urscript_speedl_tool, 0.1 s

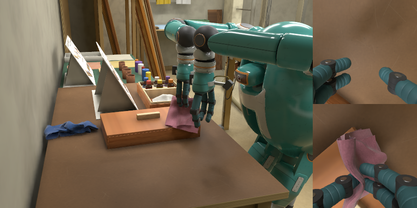R 99 369 1016, -2 100 -2, -32 -2 -95, 0, tips 0 -12 144, 12 1 145, -12 0 147. L 133 348 820, -1 100 -1, -52 -1 -86, 36, tips 0 27 145, 12 -26 147, -12 -26 146. Base. Camera 502, 0 34 94, 100 0 0

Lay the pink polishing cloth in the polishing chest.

speedl(in_tool([0.000, 0.000, 0.000, 0.00, 0.00, 0.00]), a=5) # right
rq_move(255) # right
set_thumb([0.000, 0.000, 0.000]) # right
set_index([0.000, 0.000, 0.000]) # right
set_middle([0.000, 0.000, 0.000]) # right
speedl(in_tool([0.000, 0.000, 0.000, 0.00, 0.00, 0.00]), a=5) # left
rq_move(182) # left
set_thumb([0.000, 0.000, 0.000]) # left
set_index([0.000, 0.000, 0.000]) # left
set_middle([0.000, 0.000, 0.000]) # left
set_base([-0.007, -0.007, -0.03])
